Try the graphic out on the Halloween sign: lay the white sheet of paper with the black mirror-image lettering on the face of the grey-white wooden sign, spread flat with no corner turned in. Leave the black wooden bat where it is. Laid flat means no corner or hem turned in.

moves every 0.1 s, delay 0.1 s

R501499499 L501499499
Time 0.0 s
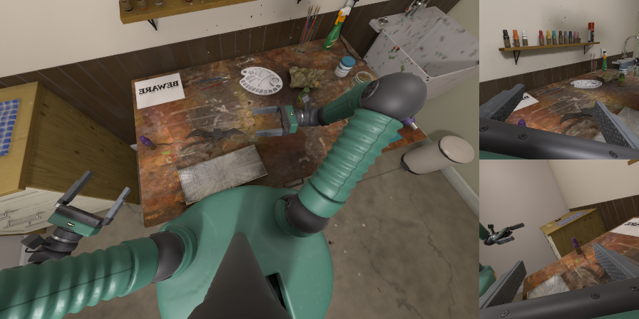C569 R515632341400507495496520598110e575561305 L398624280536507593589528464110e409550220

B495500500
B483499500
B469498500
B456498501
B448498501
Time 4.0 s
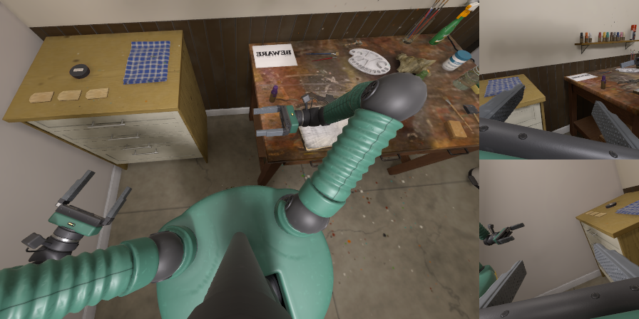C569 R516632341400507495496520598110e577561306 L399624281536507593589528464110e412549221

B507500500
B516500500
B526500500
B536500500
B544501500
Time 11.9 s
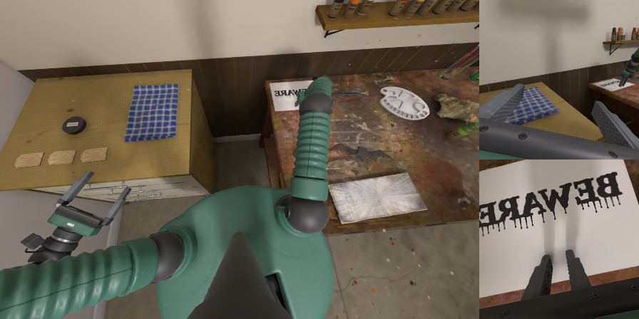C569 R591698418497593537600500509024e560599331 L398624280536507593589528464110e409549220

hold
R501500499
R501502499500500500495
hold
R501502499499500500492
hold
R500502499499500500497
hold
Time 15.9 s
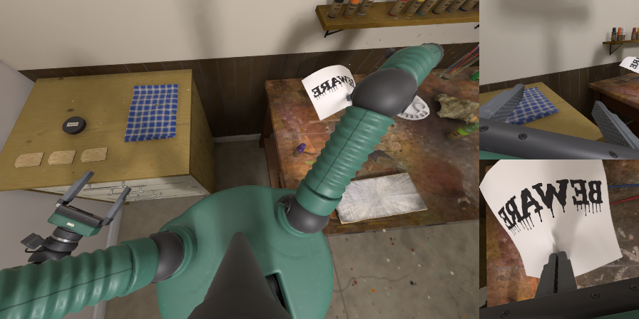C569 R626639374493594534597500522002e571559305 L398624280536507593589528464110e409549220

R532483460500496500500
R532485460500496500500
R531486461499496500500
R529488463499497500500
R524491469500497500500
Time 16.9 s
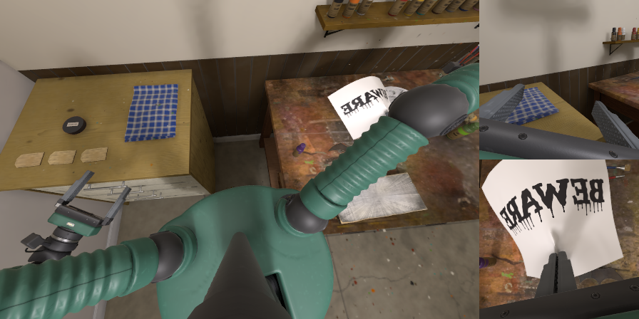C569 R648631348490594533595500531002e583558295 L398624280536507593589528464110e409549220

hold
hold
B499500500
B493501497
B482503492
B469505488
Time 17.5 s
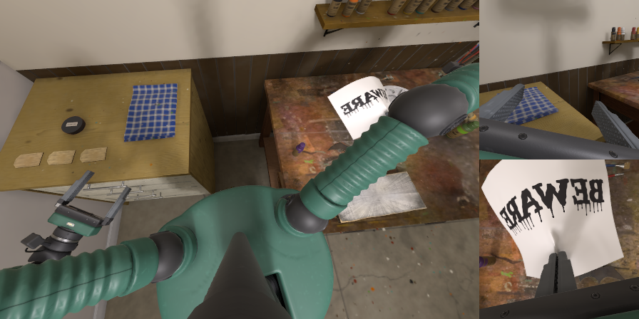C569 R648631348490594532595500531002e583558295 L398624280536508593589528464110e409549219

B458507483
B449509479
B443510477
B440510476
B440510475
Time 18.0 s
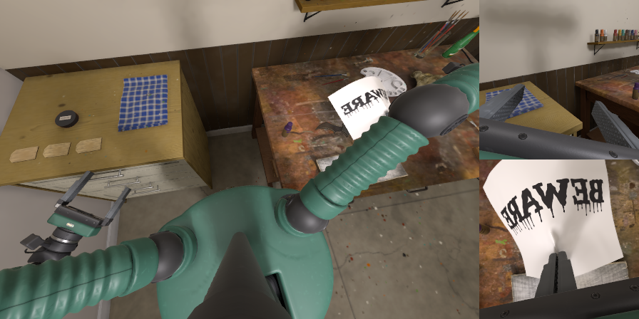C569 R647631348490594533595500531002e583558295 L398624280536507593589528464110e408550220

B443510476
B449509479
B457507482
B467505486
B479503491
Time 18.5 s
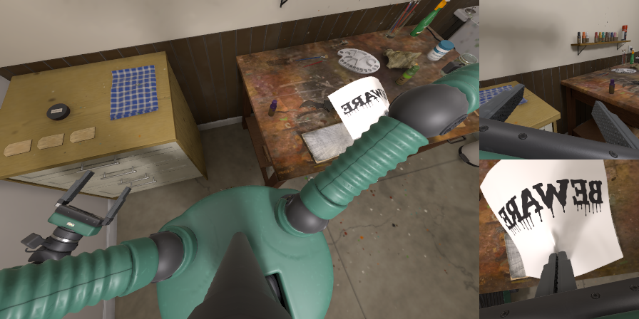C569 R648630349490594533595499531002e583558297 L398624281536507593589528464110e409550222

hold
hold
hold
hold
hold
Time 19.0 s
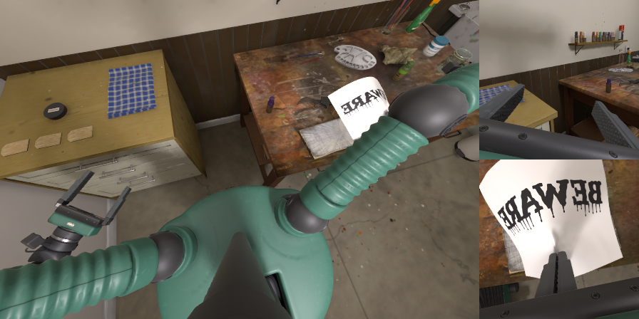C569 R648631348490594533595500531002e583558295 L398624280536507593589528464110e409549219

hold
hold
hold
hold
hold
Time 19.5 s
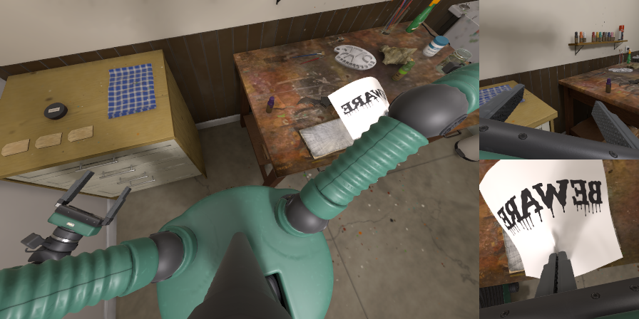C569 R648631348490594533595500531002e583558295 L398624280536507593589528464110e409549220

hold
hold
R499508499
R499519500
R499532500
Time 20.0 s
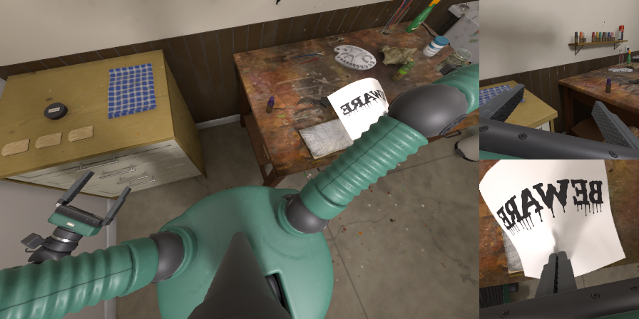C569 R648635349490594533595500531002e584559296 L398624280536507593589528464110e409549220

R500540500500499500500
R500545500
R500546500
R499546499500500500500
R499546499
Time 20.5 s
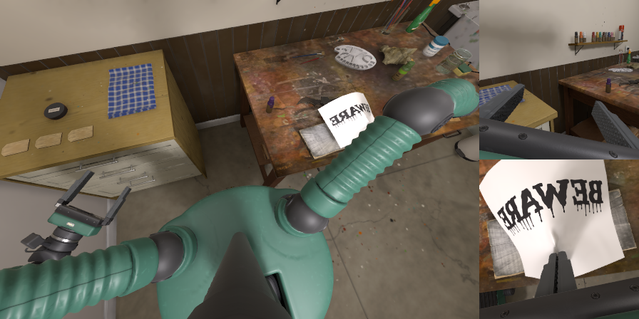C569 R647659349489594532595500532002e588565300 L398624280536507593589528464110e409549220

R500545499
R500542499
R500535499
R500527499
R500523499
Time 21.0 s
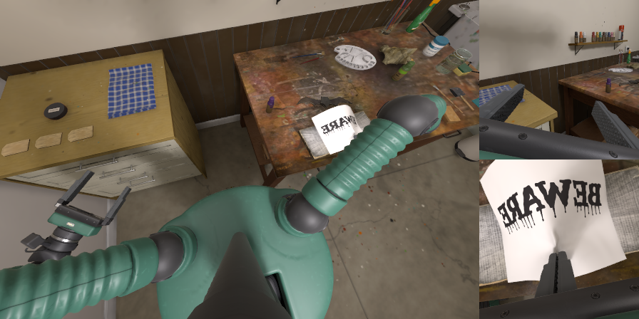C569 R647680349489594532595500532002e593574304 L398624280536507593589528464110e409549220

R499521499
R499521499
R499520499
R500511499
R500502499
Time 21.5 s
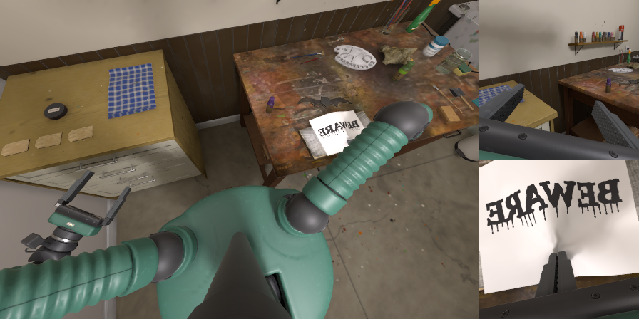C569 R647691349489594532595500532002e596580305 L398624280536507593589528464110e409549220

R500498499
hold
hold
R500499499
R500502499
R499503499
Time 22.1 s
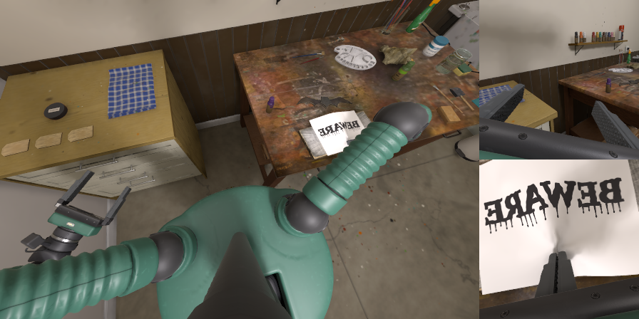C569 R647691349489594532595500532002e596580305 L398624280536507593589528464110e409549220

R499504499
R499504499
R500498499
hold
R500499500
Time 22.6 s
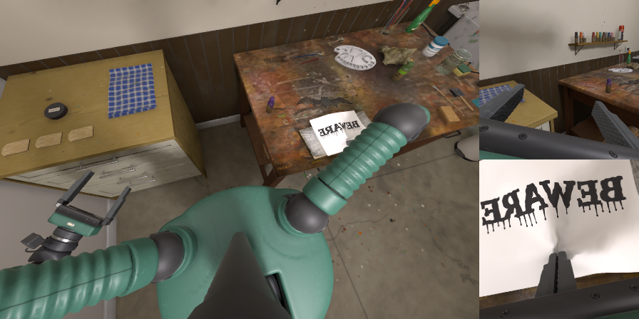C569 R648692349489594532595500532002e597581306 L398624280536507593589528464110e409550220

hold
hold
hold
R499499499500500500507
R499500499500500500513
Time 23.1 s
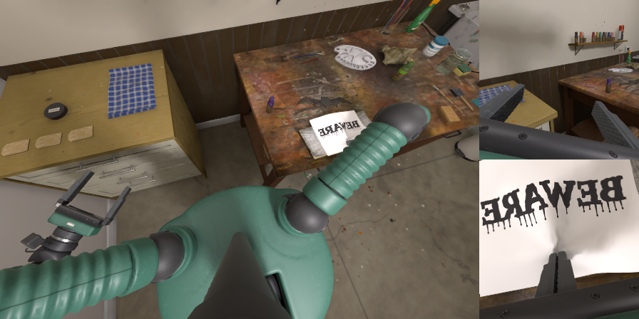C569 R647692349489594532595500532007e596581306 L398624280536507593589528464110e409549220

hold
R500500499500500500508
hold
R500500499499500500500
hold
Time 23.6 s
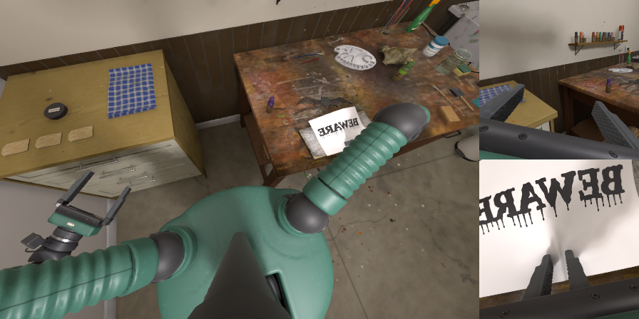C569 R647692349489594532595500532022e596581306 L398624280536507593589528464110e409550220

R500499499499500500510
R500496499
R500490499500500500528
R501481498
R501471495500500499539
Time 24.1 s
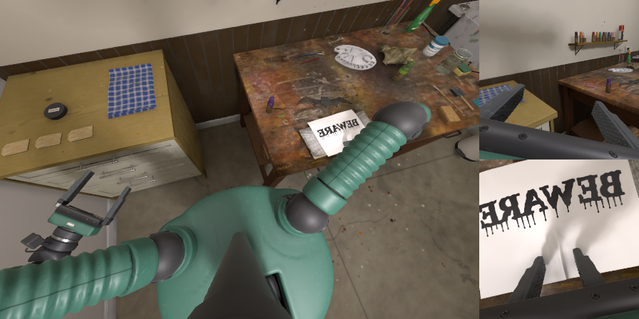C569 R647689349489594531595500532060e595579305 L398624280536507593589528464110e409549220

R502460491
R503453487499500500526
R505451483
R505456482
R504472487
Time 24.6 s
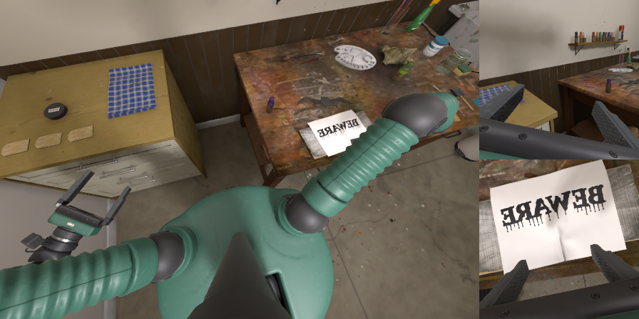C569 R650667342490595530595500532100e590567300 L398624280536507593589528464110e409549220

R501489494
hold
R500500500
hold
hold
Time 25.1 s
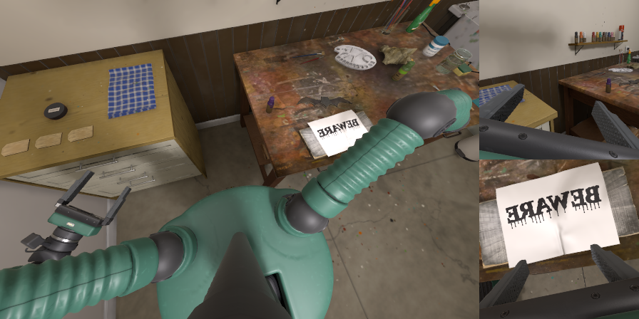C569 R650664341490595530595500532100e590566299 L398624280536507593589528464110e409549220

hold
hold
hold
hold
hold
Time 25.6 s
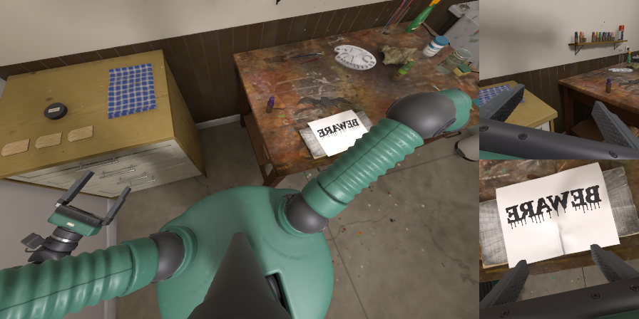C569 R650664341490595530595500532100e590566299 L398624280536507593589528464110e409549220

hold
hold
hold
hold
hold
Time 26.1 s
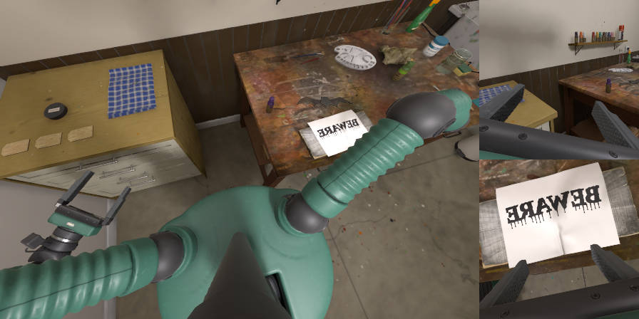C569 R650664341490595530595500532100e590566299 L398624280536507593589528464110e409549220

done
